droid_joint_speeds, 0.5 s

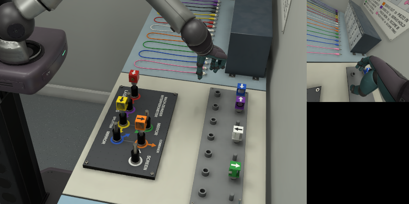R joints -33 57 -36 83 -95 -51 82, 620 201 125, -4 2 -100, 58 82 -1, 53, tips 14 13 124, 24 81 125, 6 81 125, -10 40 66, -21 39 60. Torso joints 786. Base. Camera 679 -925 915, -16 75 -64, 98 22 0

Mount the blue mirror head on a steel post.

[-0.11, 0.24, -0.13, -0.28, 0.10, 0.54, 1.42, 0.44, 0.000, 0.000, 0.000, 0.000, 0.000, 0.000, 0.000, 0.000, 0.000, 0.000, 0.000, 0.000, 0.000, 0.000, 0.000, 0.000, 0.000, 0.000, 0.000]
